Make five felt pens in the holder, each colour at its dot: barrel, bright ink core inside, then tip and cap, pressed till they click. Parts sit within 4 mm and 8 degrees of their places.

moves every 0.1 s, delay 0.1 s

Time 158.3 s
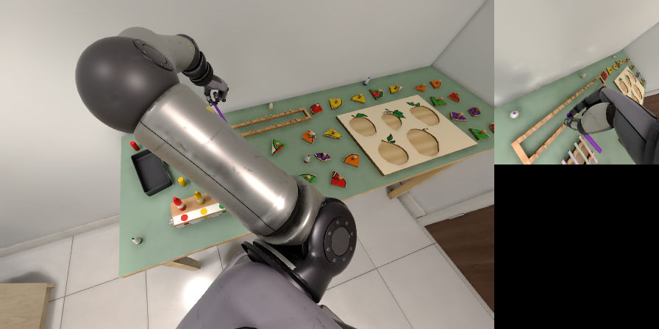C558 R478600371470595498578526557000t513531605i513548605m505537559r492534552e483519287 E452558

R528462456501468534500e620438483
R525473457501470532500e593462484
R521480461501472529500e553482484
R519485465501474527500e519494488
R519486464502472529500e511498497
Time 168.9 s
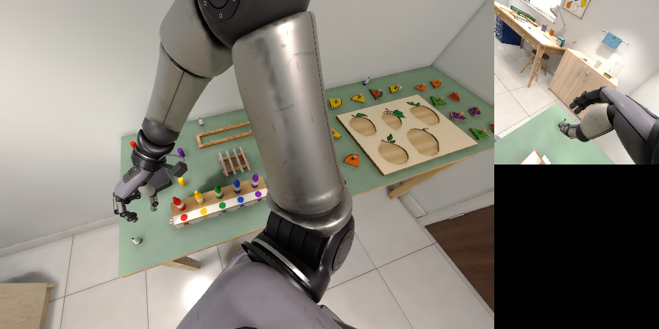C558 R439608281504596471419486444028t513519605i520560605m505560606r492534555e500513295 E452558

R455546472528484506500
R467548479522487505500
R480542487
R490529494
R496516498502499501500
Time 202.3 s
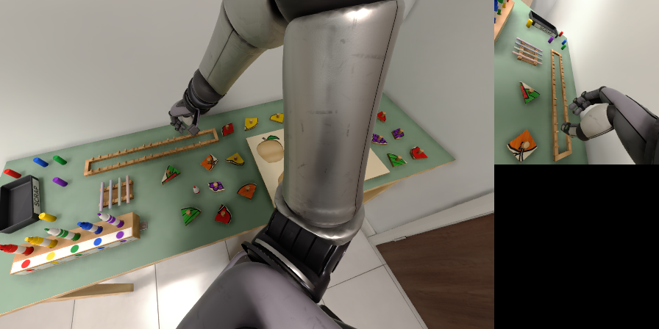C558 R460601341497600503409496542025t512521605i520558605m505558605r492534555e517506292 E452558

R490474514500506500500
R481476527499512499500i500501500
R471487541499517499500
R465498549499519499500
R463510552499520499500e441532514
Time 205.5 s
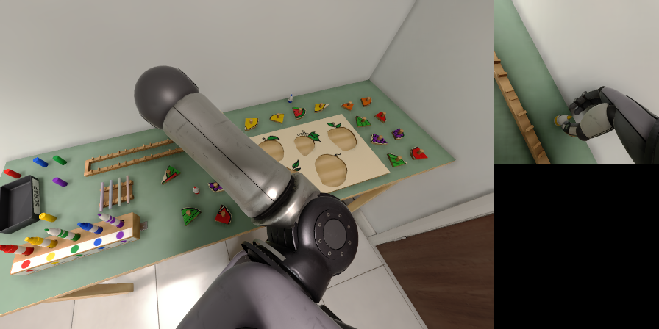C558 R435635380500600500442500582022t513523604i520558605m505557605r492534556e474547307 E452558

R501511498t500502500i500499500m500499500r500499500
Rt500497501r500500501
Rr500500501
Rt500501500i500497500m500497500
R500499499t500504500i500496500m500496500
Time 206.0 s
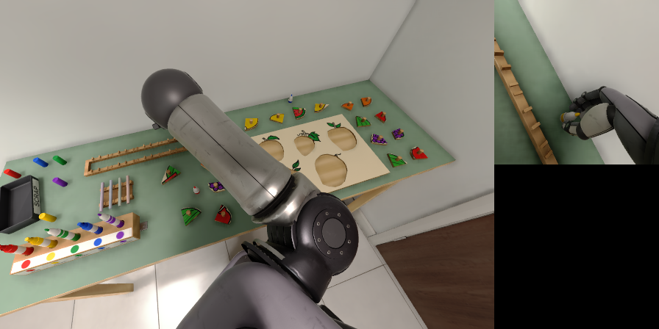C558 R435638380500600500442500582019t513524604i520556605m505555605r492534556e475549308 E452558

Rt500505500i500496500m500496500
Rt500504500i500496500m500496500
Rt500504500i500496500m500496500
Rt500504500i500496500m500496500
Rt500499500i500495500m501500500
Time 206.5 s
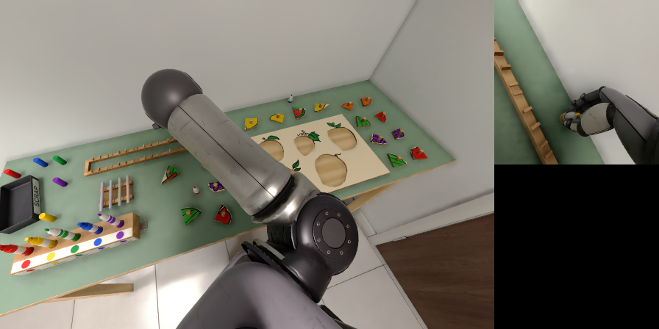C558 R435638380500600500442500582009t513529605i520550605m505550605r492534556e475549308 E452558

Rt500503499i500499500m500499499
Rt501510497i499497499m500496498r500500498
Rt501515495i499496498m500494497
Rt501511496i499496498m500495498r500500497
Rt501511497i499495498m500494498
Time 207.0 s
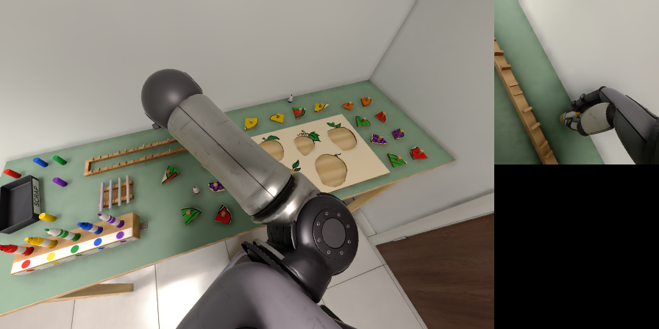C558 R435638380500600500442500582006t513531604i520550605m505550605r492534553e475549308 E452558

Rt501510497i499494498r500500498
Rm499493497r500500498
Rt501511496r500500498
Rr500500498
Rt501512496r500500498
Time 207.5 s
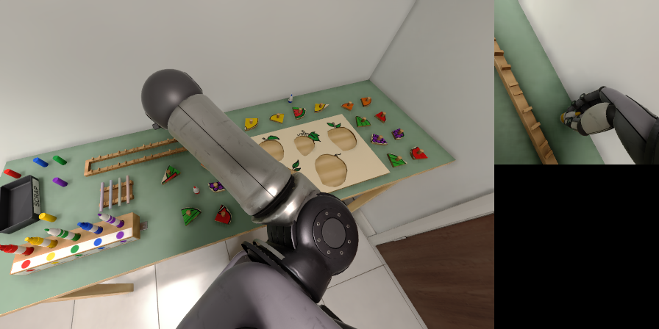C558 R435638380500600500442500582005t513531604i520549605m505549605r492534550e475549308 E452558

Ri499494498r500501498
Rr500501498e506498506
Ri498493498e512495510
Rt501512495r500501499e515494513
Re515495513
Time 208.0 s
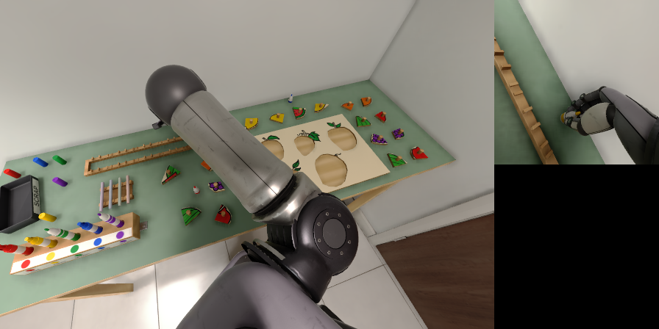C558 R435637380500600500443500582005t513531604i520550605m504549605r492535548e478547310 E452558

Rt501513495i499492497m500493497r500501499e513496511
Re511498510
R500499499500500500500e510498508
Re509499508
hold
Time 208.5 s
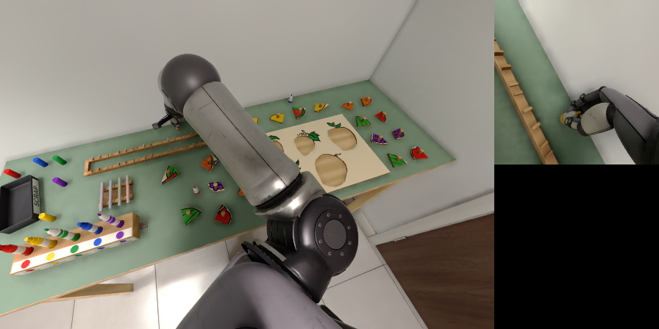C558 R435638380500600500443500582005t513531604i520549605m504549605r492536547e482546314 E452558

Re509499507
hold
Re510500508
hold
Re510500507
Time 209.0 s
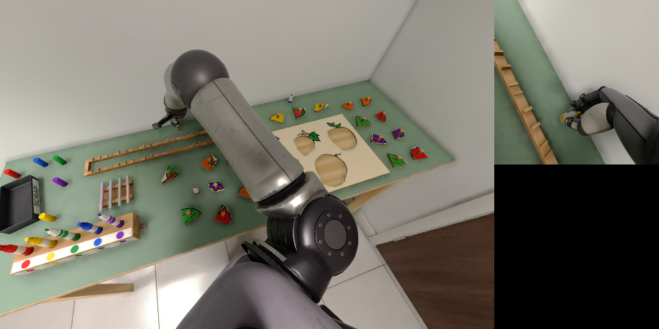C558 R435638380500600500443500582005t513531604i520549605m504549605r492536547e485546317 E452558

Re510501508
Re512501509
Re513502510
Re514502510
R500498499e516503511
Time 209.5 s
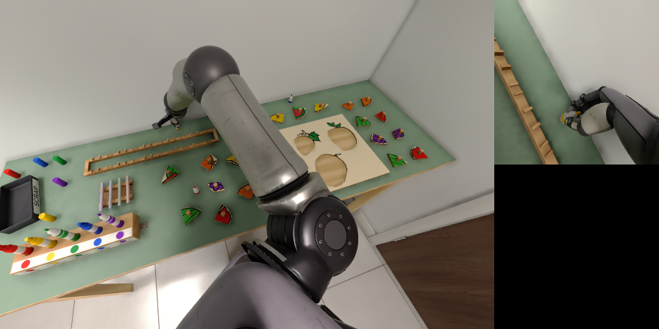C558 R435638380500600500443500582005t513531604i520549605m504549605r492536547e490547320 E452558

R500490499e517499510
R499479499
R498463496500499500500
R496450491500498500500
R491442482500496500500t503513496i498492497
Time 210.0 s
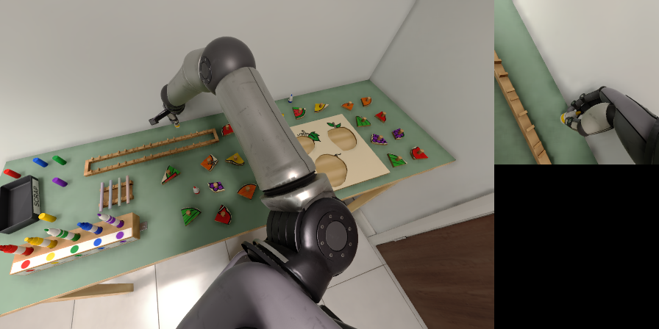C558 R434629379500600500442500582005t513531604i520549605m504549605r492536547e497542322 E452558

R486440473500494501500
R480444462500492501500
R476450454501491500500
R472458447501490500500e502472478
R470465443501490500500
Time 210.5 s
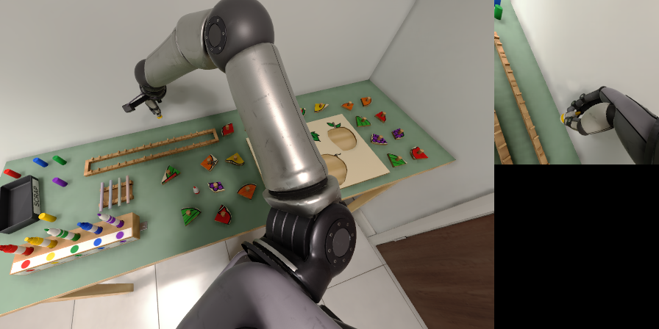C558 R426607365499600501434499575005t514531604i520549605m504548605r492536547e500528315 E452558

R469471440500489501500
R468476438500489501500
R467481437500489501500
R466484436500490501500
R466488436500490501500e482491476
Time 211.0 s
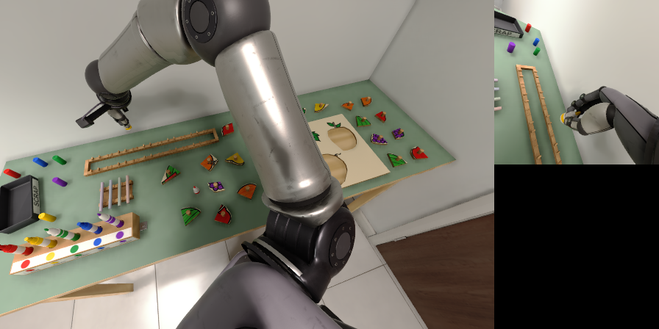C558 R413597341498600501424498564005t514531604i520549605m504548605r492536547e496521305 E452558

R466490435500490500500e481494477
R466493435500489500500e480497477
R465495435501489501500e478499476
R465497435501489501500e477502475
R465499435501489501500t501514495
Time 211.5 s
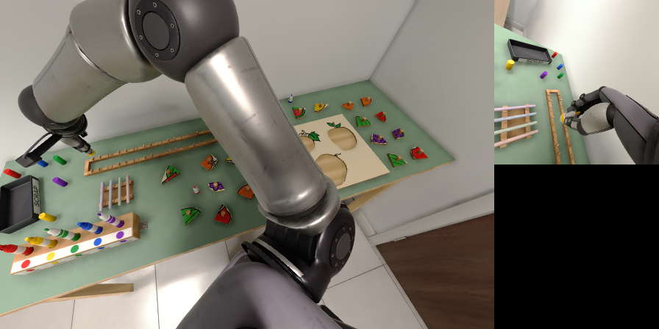C558 R399595315497600502415497552005t514531604i520549605m504548605r492536547e488519295 E452558

R466501435500489501500
R466503435500489501500
R466506436500489501500
R466509436500489501500
R467515437500488501500e471522479
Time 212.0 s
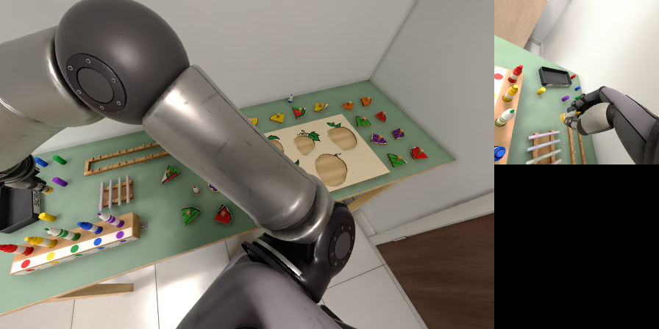C558 R385596289496600502408496539005t513531604i520549605m504548605r492536547e477523284 E452558

R468521440500488501500e471529487
R474525451500490501500e474531495
R482527466500493501500e480528500
R491522481500496501500e487520501
hold
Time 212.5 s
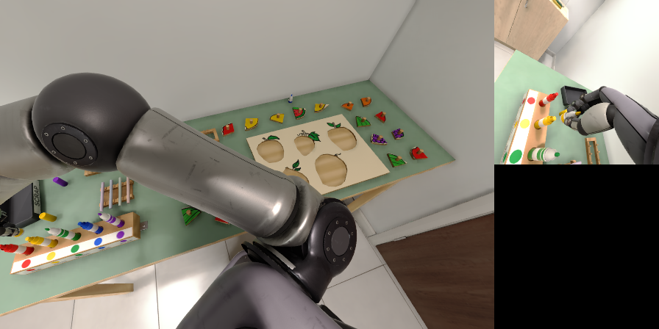C558 R375606271495600502404495527005t513531604i520549605m504548605r492536547e468534281 E452558

R499505496500499501500
R500500499
hold
hold
Ri498491496m501494498
hold
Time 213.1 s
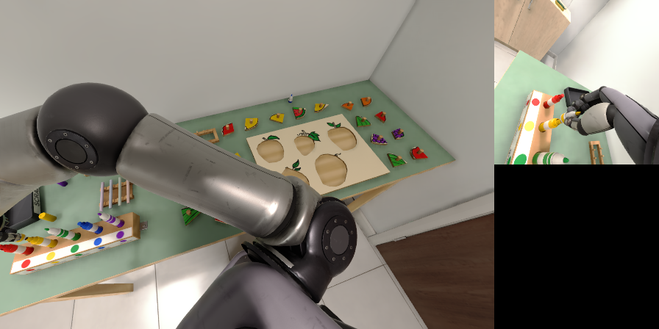C558 R374607270495600501404494526005t513531604i520549605m504548605r492536547e467535281 E452558

R501500500
hold
R501500501
hold
R500499500
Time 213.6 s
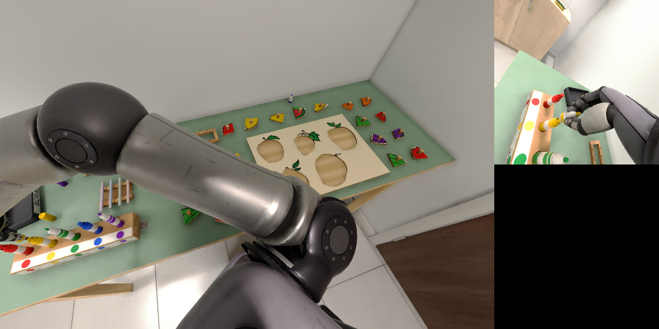C558 R375607271494600501404494526005t513531604i520549605m506549606r492536547e467535281 E452558

hold
hold
Re500502504
R501500499e500507513
Re500514523
Re499521529
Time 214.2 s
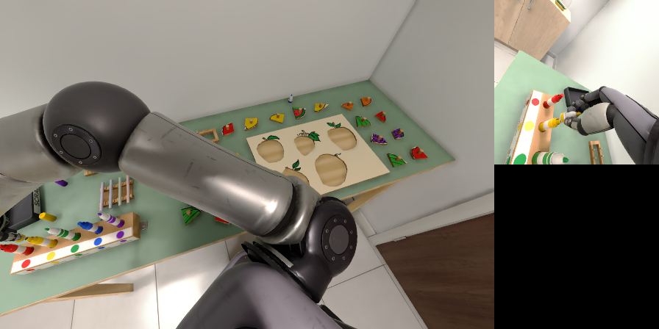C558 R375607271495600501404494526005t513531604i520549605m506549606r492536547e467537284 E452558

Re499526531
R500499500e499530530
Re499533528
R500499500501500500500e498530521
R501501500504500500500e498519510
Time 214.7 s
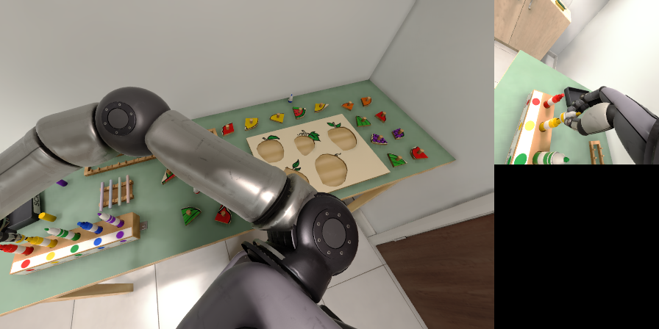C558 R375607270495600502404494526005t513531604i520549605m506549606r492536547e467549296 E452558

R501502499506500500500
R502504498507500500500t503514495i498492497m499493496
R501504497505500500500
R501506499
R501506500
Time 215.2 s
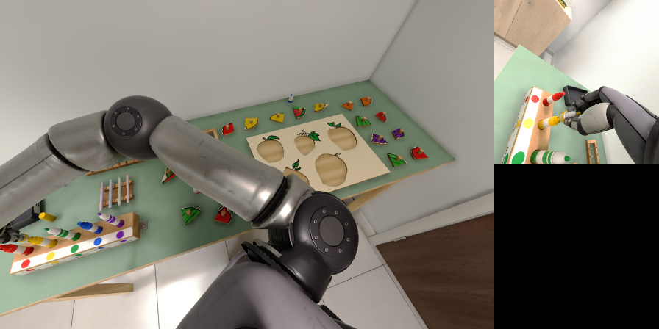C558 R375609271495600509404493526005t514531604i520549605m505548605r492536547e466550295 E452558

R501506500
R501506499
R500506499
R500507499
R500506499
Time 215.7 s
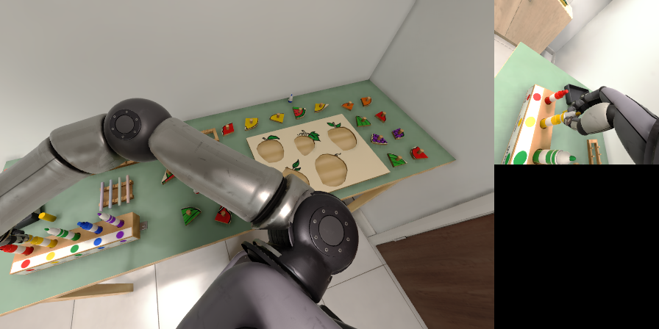C558 R375611271495599509404493526005t514531604i520549605m505548605r492536547e465551295 E452558

R501506499
hold
Rt500514495m500494498
hold
hold
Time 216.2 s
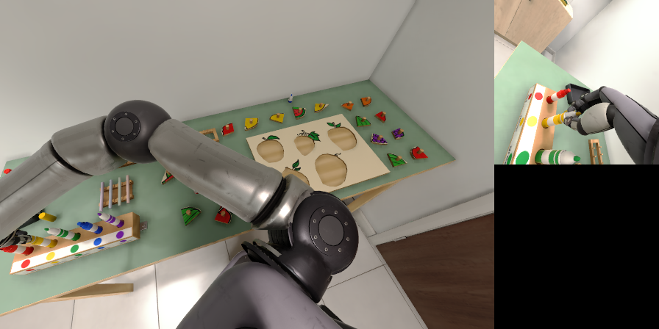C558 R375613271495599509404493526005t514531604i520549605m505548605r492536547e465552295 E452558

R500504500
R500507500
R500511500501500499500
R500512499
R500514499
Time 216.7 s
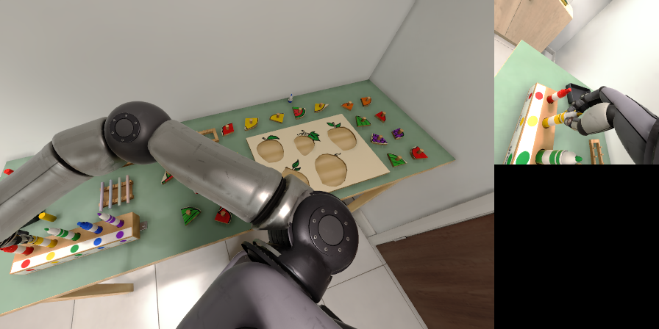C558 R374614271495599509404492525005t513531604i519549605m505548605r492536547e464553295 E452558

R500516500
R500517500
R500519500t501515494i499494498m500494497
R500519500
hold
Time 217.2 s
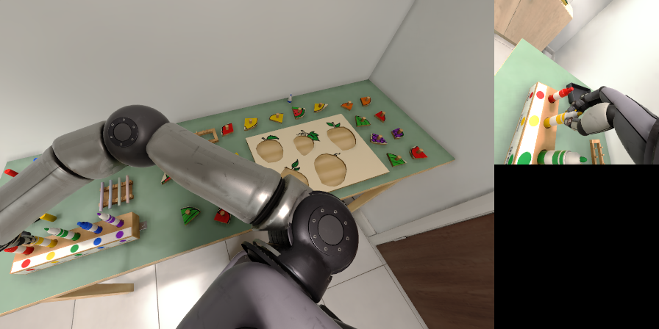C558 R374615271494599510404491526005t513531604i520549605m505549603r492536547e463553295 E452558

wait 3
R500508500e499505502
R500500500t501511497i499495499m500495500
R499499500t500504499i500498500m500498500
Rt500499500i500501500m500501500
R500500500t500498499i500502499m500502499
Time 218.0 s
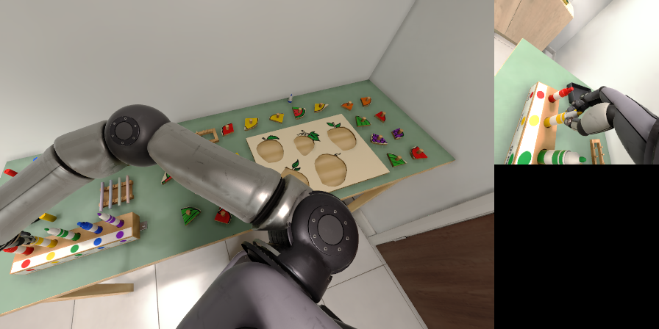C558 R375615271495599510404493525006t513530604i520549605m505549604r492536547e464553295 E452558

Rt500497499i500503499m500503499
Rt500496500i500504500m500504500
Rt500492501i500506501m500508501r500499504
Rm500505502r500498505
Rr500498506
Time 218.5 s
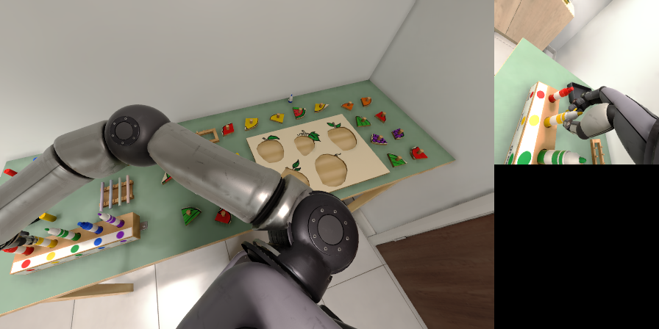C558 R375615271496599509404493525019t513524604i520556605m505556604r492535549e464553295 E452558

Rr500499505
R501497499t500497500i500503500m500503500
R501488500r500500502
R502476502
R508464513500505501500
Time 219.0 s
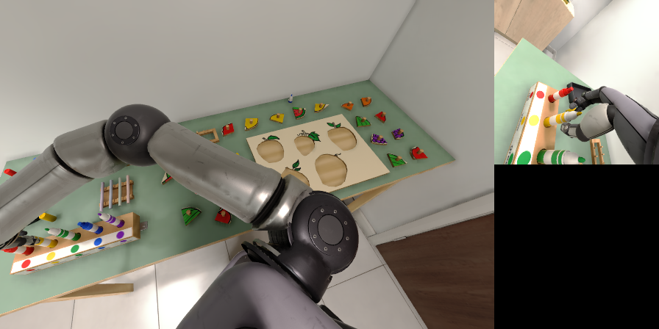C558 R375614271496599509404493526028t513519604i520560605m505560605r492534555e465552295 E452558

R516458525500510501500e518475516
R526460539500515501500e526473524
R533465548500517501500e531475529
R538473553500518500500e535477531
R541478556500518500500e538480531
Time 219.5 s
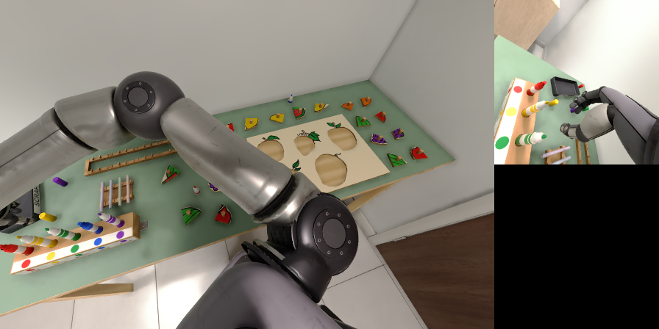C558 R383599283496599510409492540028t513519604i520560605m505560605r492534555e475542304 E452558

R543483556500518500500e540483530
R545486556500518501500e542486529
R546489556500518501500e543489527
R547491555500517500500e544491525
R548493554500517500500e544495523
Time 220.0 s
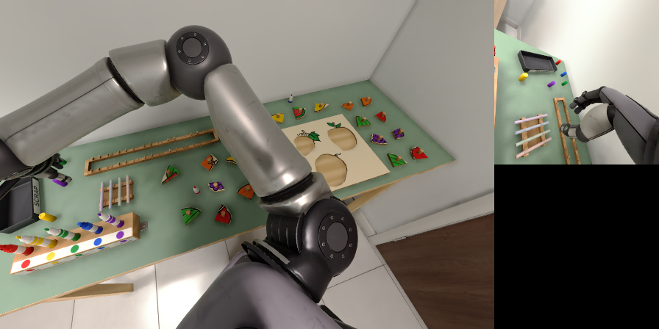C558 R401592306497599511422491562028t513519604i520560605m505560605r492534555e492536316 E452558

R548494553500517500500e545497522
R549494553500517500500e545500520
R550495552500517500500e546501518
R551496551500517500500e546503515
R552498550500517501500e546506513
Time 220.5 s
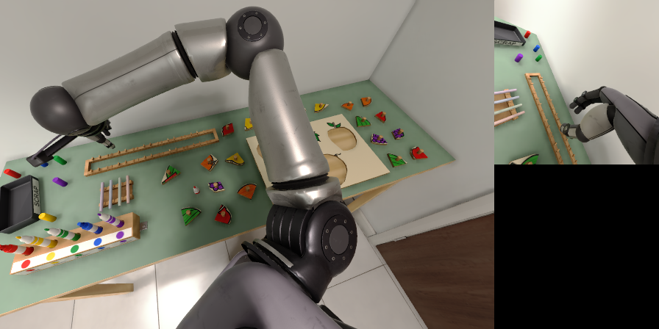C558 R421590328499599511439491578028t513519604i520560605m505560605r492534555e511536324 E452558

R552499550501516501500e546508511
R553499549501516500500e546511510
R553500548500516500500
R554500548500517500500
R554501547500517500500
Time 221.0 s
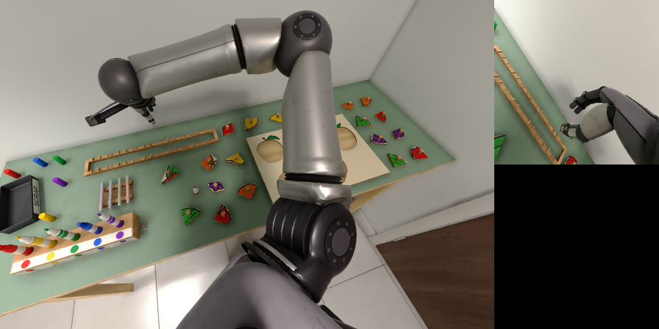C558 R442590349500599511458490590028t513519604i520560605m505560605r492534555e529540327 E452558

R555501546500517500500
R556502545500516501500e540521501
R556504545500516501500e539524500
R557504544501516501500e537524498
R558505544500517500500e533524497
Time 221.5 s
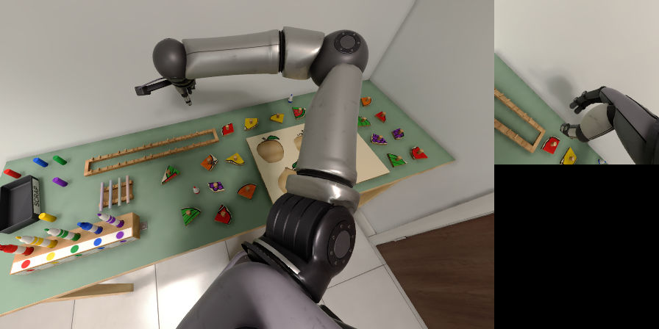C558 R465591368501599510480490598028t513519604i520560605m505560605r492534555e546548327 E452558

R558505542500517500500e530524496
R559507542500517500500
R559508541501517500500
R560508540501517500500
R560509538500517500500
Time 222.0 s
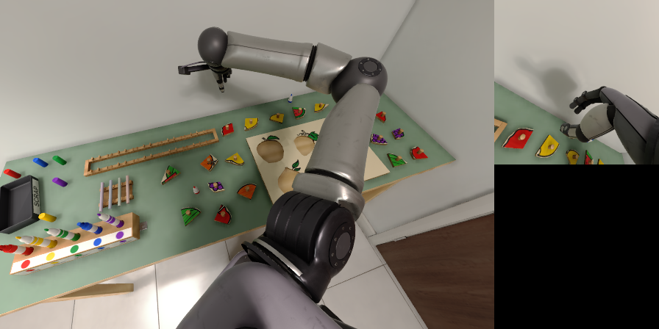C558 R489594385503599510504490599028t513519604i520560605m505560605r492534555e557557325 E452558

R560510538500517501500
R561512537500517501500
R561514536500517500500
R561516535500517500500
R561517533501517500500
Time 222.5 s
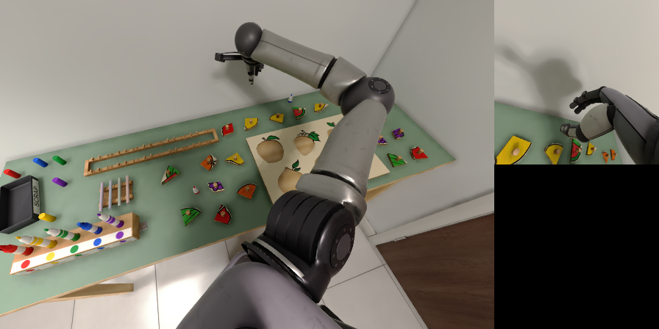C558 R514599400504600508527491596028t513519604i520560605m505560605r492534555e562564323 E452558

R561520532501517500500
R561523530501518500500
R560528528500518501500
R557534525500518501500
R550540521500516501500
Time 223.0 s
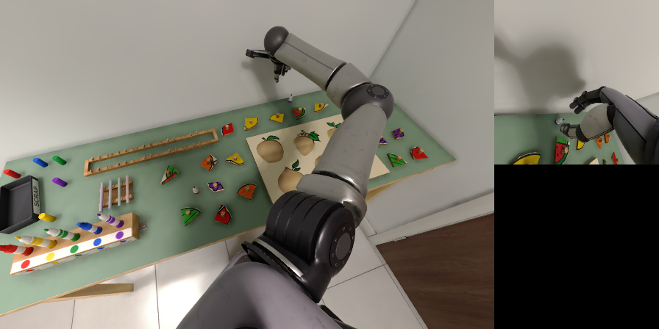C558 R538608413505600507550492586028t513519604i520560605m505560605r492534555e562566323 E452558

R540544517501514500500
R527540510501510500500
R515531505
R506518501
hold
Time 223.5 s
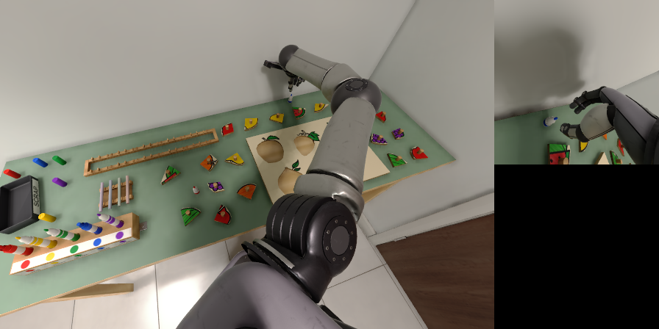C558 R552624419505600506563492577028t513519604i520560605m505560605r492534555e557565326 E452558

hold
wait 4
R499499498
hold
hold
hold
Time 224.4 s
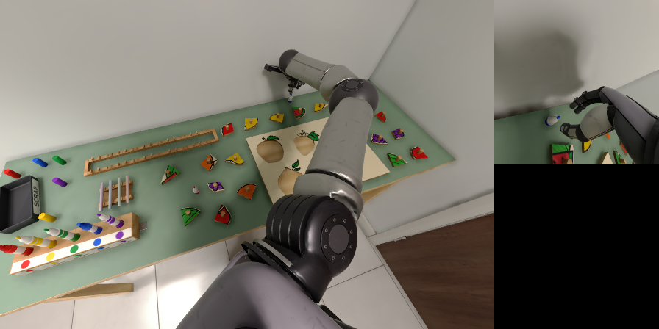C558 R552626419505600507563492577028t513519604i520560605m505560605r492534555e557565326 E452558

R498508502
R497517505t500503500i500497500m500496500
R497524505t500505500i500498500m500499500
R497525503499500500500t500503500i500497500m500498500
R499523501t500504499i499497499m500498499
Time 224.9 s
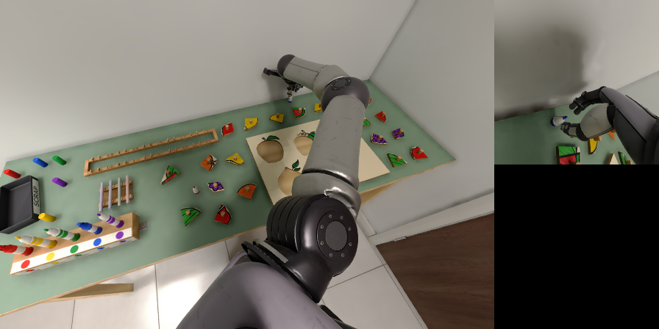C558 R551632420505600506563492577023t513522604i520558605m505558605r492534555e552566329 E452558

R500519499t500509498i499495499m500495499r500500498
R500512499t499499500i500500501m500499500r500500501
Ri500502501m500501501r500500501
R499501499r500500501
Rt500502501i500495500m500497501
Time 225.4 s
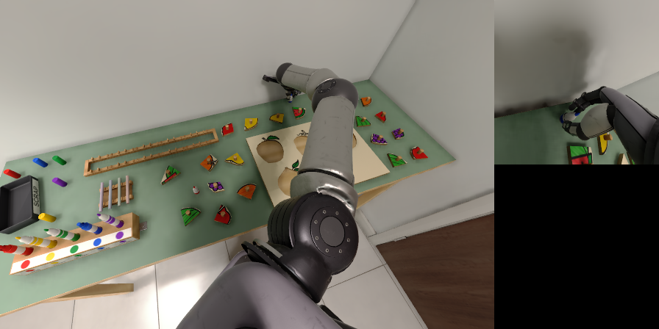C558 R551637420505600506563493577021t512523604i520557606m505557605r492534556e549568330 E452558

Rt500504500m500495500
Rt500505500i500493500m500495500
Rt500505500i500493500m500494500
Rt500504500i500493499m500495500
Ri500493499m500494500
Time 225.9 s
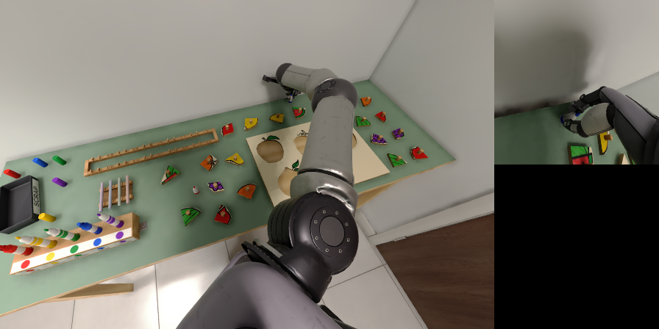C558 R551638420505600506563493577008t512527605i520548606m506550606r492534556e549568330 E452558

Rt501504499i500497499m500498499
Rt502511496i499496498m499497497r500500498
Rt502517494i498494497m499495496
Rt502516494i498492497m499494497r500500497
Ri498491497
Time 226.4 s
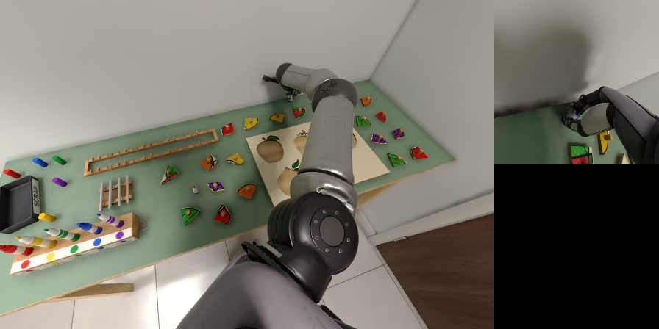C558 R551638420505600506563493577005t512530604i520547606m505548605r492534553e549568330 E452558

Rm500493497r500500498
Rr500500498
Rr500500498
hold
Rr500500498
hold
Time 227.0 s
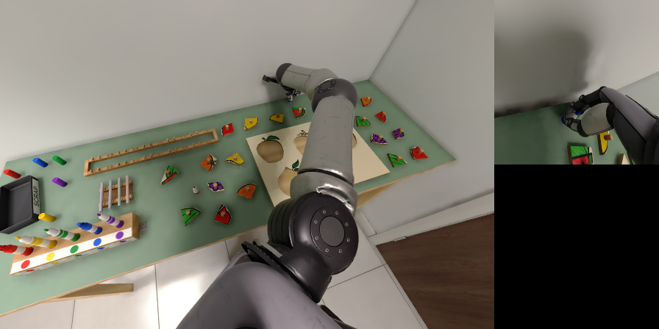C558 R551638420505600506563493577004t512530604i521546606m505549605r492534550e549568330 E452558

R499493499
R499483499i497491496r500501498
R500469497e516494493
R501456494
R504448487
R507446478r500501500
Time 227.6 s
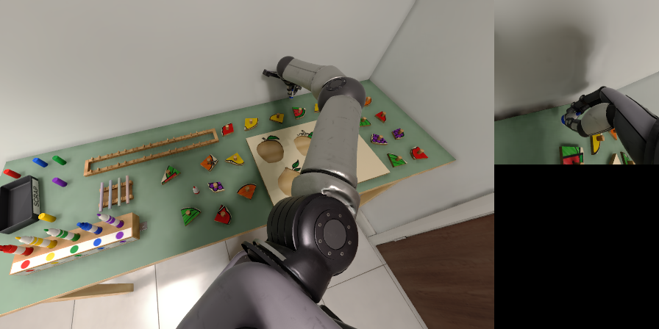C558 R552628420505600506563493577004t512530604i520547605m505548605r492535547e556565327 E452558

R509456470
R509471468
R507484474
R504493484
R502497492500500499500
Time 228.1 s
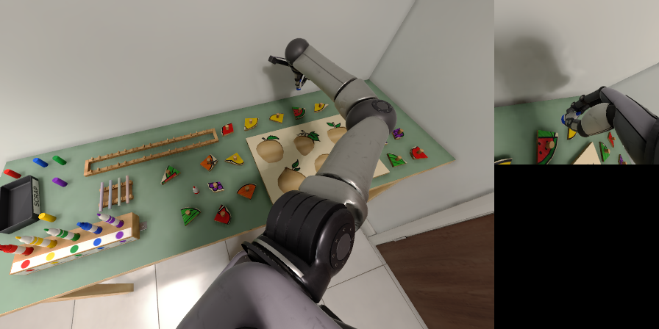C558 R555614410505600506563492577004t512530604i520547605m505548605r492536547e569575318 E452558

hold
hold
hold
hold
B501503500
B503509500
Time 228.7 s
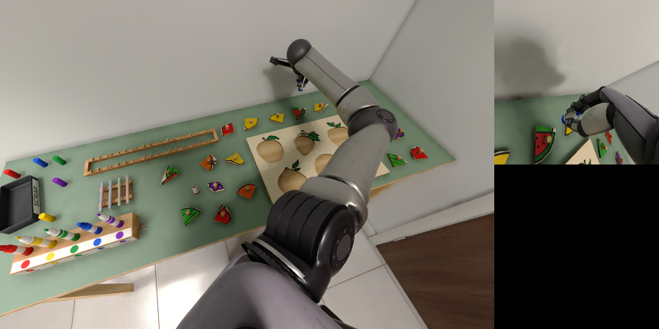C558 R555614408505600506563492577004t512530604i520547605m505548605r492536547e569576318 E452558

B506515500
B509522500
B512528500
B514534500
B516539500
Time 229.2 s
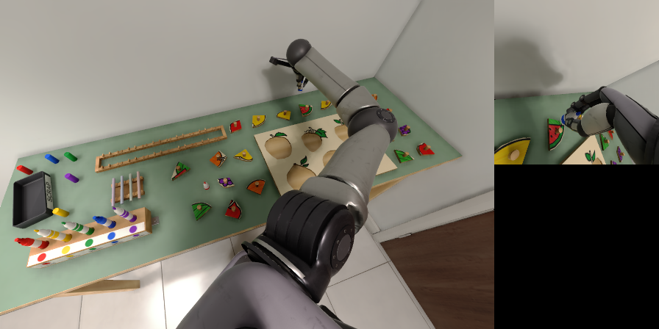C558 R555614408505600506563492577004t512530604i520547605m505548605r492536547e569576318 E452558

B518544500
B520549500
B522553501
B523558501
B525561500
